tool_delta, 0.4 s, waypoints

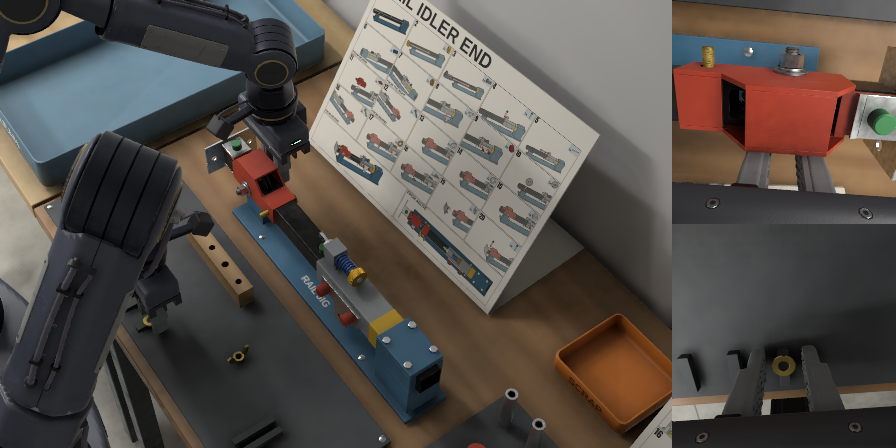R -251 1188 803, -1 100 -2, 57 0 -82, 28. L -87 1128 1014, 0 100 0, -57 0 82, 17. Base. Camera 1206, 0 78 63, 100 0 0

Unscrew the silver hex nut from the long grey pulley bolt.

R501500490500501500500 L500500500500500500483 B500500500
